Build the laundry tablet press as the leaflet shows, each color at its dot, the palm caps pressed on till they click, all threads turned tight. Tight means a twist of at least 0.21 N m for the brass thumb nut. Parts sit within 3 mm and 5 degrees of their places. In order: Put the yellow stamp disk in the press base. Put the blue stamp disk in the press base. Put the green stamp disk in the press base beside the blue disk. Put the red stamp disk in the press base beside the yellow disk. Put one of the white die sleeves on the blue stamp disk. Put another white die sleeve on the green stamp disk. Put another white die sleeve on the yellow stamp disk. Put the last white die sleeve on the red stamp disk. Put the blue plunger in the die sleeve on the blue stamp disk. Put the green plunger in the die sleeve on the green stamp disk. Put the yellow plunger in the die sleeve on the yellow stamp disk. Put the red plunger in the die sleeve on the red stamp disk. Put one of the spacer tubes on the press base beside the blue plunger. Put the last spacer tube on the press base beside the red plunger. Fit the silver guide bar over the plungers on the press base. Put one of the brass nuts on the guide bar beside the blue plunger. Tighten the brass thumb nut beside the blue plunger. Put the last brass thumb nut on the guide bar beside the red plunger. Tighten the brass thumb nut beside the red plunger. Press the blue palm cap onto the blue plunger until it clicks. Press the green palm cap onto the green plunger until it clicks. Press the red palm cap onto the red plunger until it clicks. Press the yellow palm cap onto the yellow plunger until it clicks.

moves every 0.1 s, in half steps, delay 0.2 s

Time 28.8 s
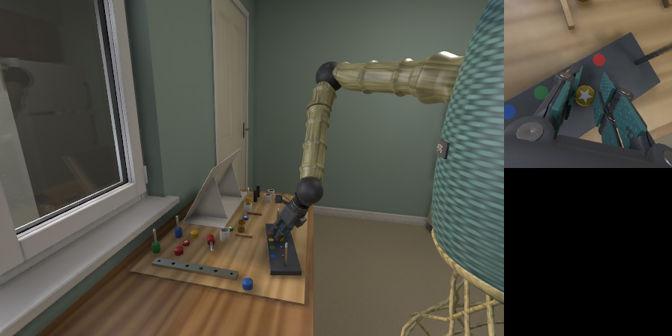C516 R526624462464586535571501570027e576482512

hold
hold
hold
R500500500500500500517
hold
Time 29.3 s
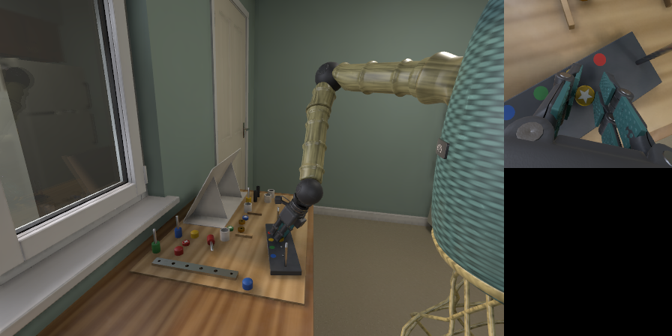C516 R525624462464586535571501571027e575482512

hold
hold
R500492500
R499480502
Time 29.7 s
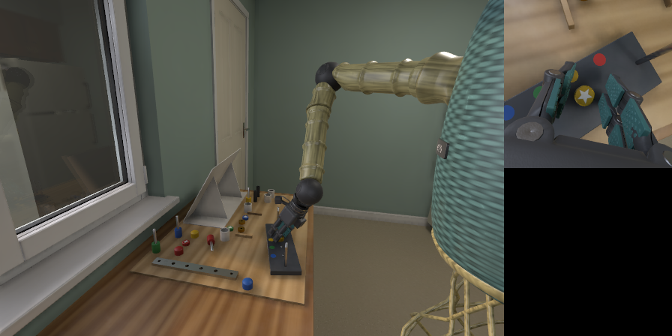C516 R525624462464586535571501571044e576482512

R492462512
R480448530497504498500e530446509
R464448553491516496500e538442509
R451462571481532492500e534446507
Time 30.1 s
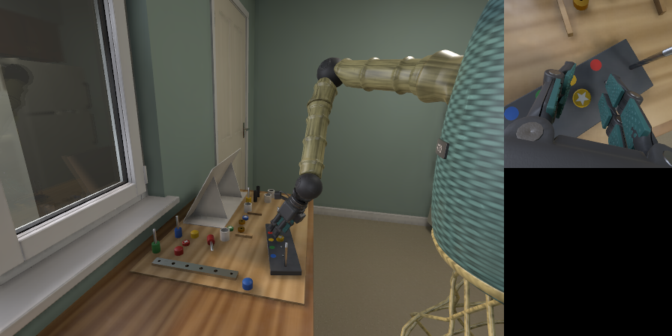C516 R522615466465587535573502569044e579474513

R442478581474544489500e522456500
R439492584472548488500e508470498
R438500586471550490500e498486496
R439506584471550490500e494504498
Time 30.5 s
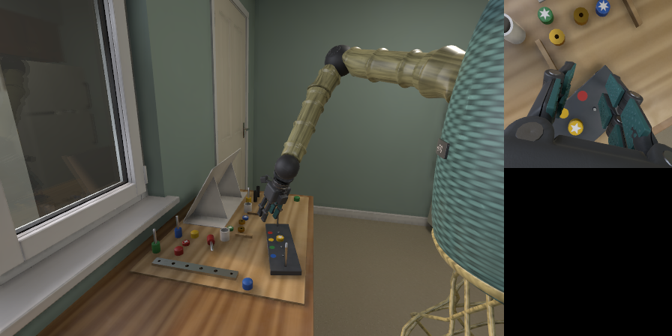C516 R512612482480594527589505546044e584465514

R439514584471550490500e495530504
R442522581471550490500e494554508
R448532576474544489500e494564508
R456544564478534492500e482572502
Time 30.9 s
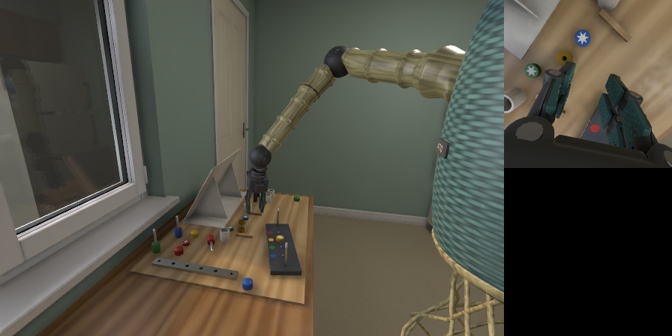C516 R499615500495599510600504509044e583471514

R468548543488522496500e484562499
R484540520
R497524505
hold
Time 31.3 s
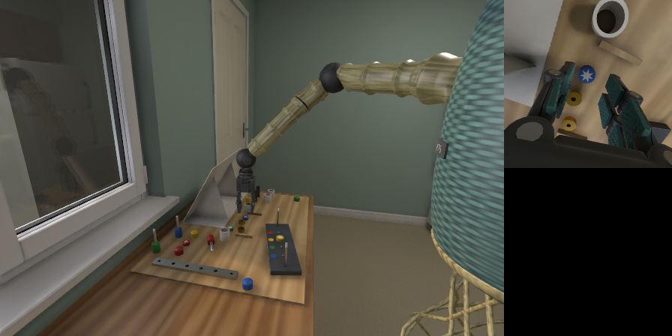C516 R492624511500600500600500491044e579484514

hold
R501498498500500500500
hold
hold
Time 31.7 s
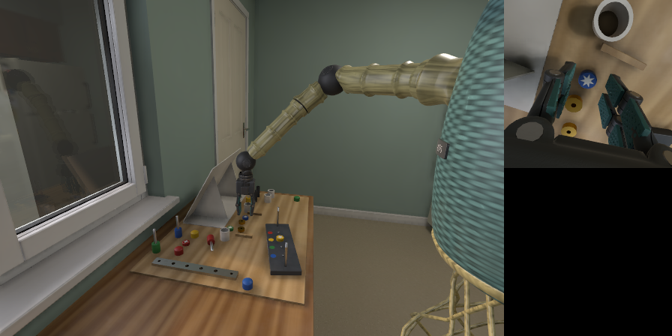C516 R492625511500600500600500491044e579484514

hold
hold
R499500497
R499500497
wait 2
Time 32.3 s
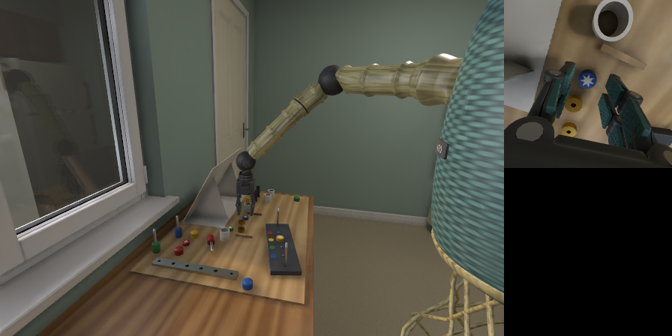C516 R492625510500600500600500491044e579484514

R499510497
R498522496
R499530497
R499528497
R499518497
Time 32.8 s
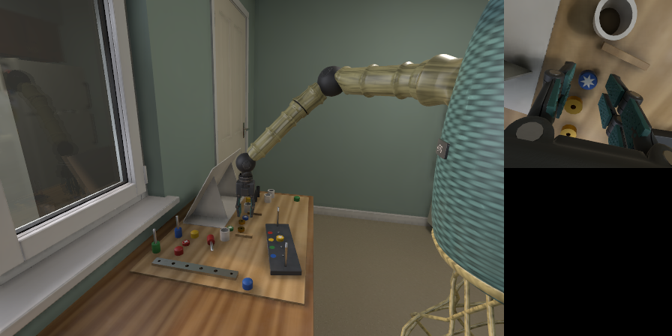C516 R492628510500600500600500491044e577487513

hold
hold
R501498498500502500460
R500498500500502500460
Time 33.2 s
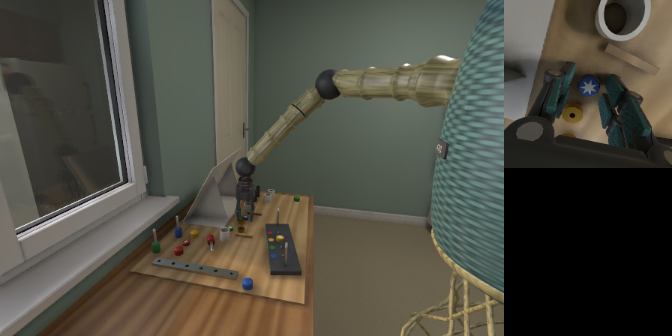C516 R491632510500600500600500491044e576488513

R500500500500500500460
R500500500500500500471
hold
hold
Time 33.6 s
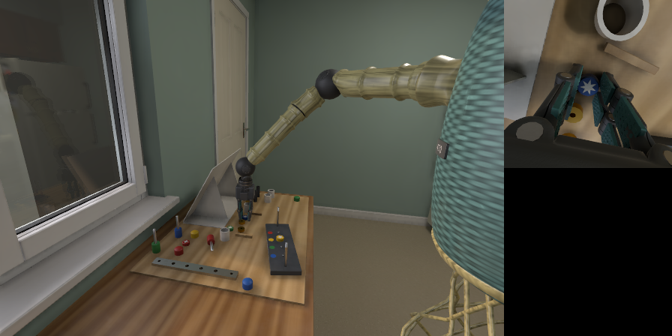C516 R491632510500600500600500491026e576488513

hold
R501486498
R501472496
R502464489e511478505
R511466476e517474507
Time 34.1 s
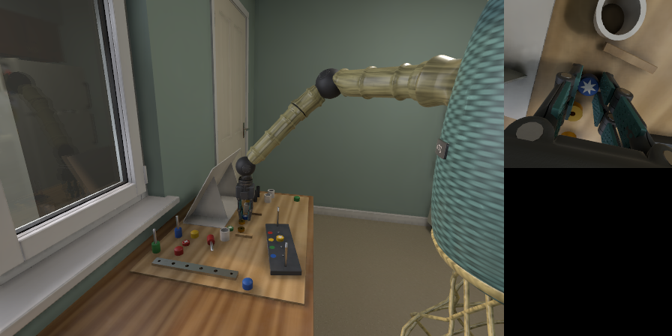C516 R492628510500600500600500491026e577486513

R521474452500498500500e512468504
R534482426e506462499
R544486409501496498500e502462497
R545486403e501464496
